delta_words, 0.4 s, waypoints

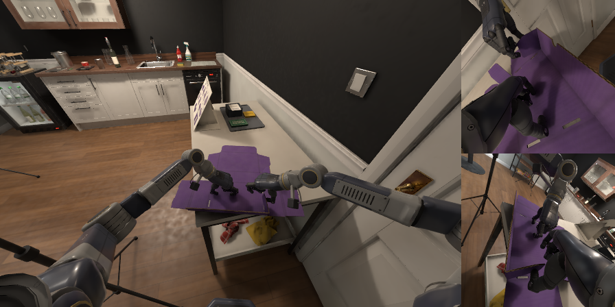R 114 533 360, -13 99 6, -88 -15 46, 32, tips 15 14 108, 16 79 109, 6 44 74, -10 40 66, -21 39 59. L -29 591 409, 1 100 1, -100 1 8, 32, tips 16 -15 108, 16 -79 109, 6 -43 74, -10 -40 66, -21 -39 59. Base. Head 3 40. Camera 591, 0 64 76, 100 0 0

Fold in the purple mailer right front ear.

R left 50 down 9 near 19 ccw 7 tipright 1 open 1t500501500i500500500m500500500r500500500l501500499 L left 1 down 14 near 2 tipnear 1 open 2t500500503i499498502m500500499r500500498l500500500 B500500500 E499500
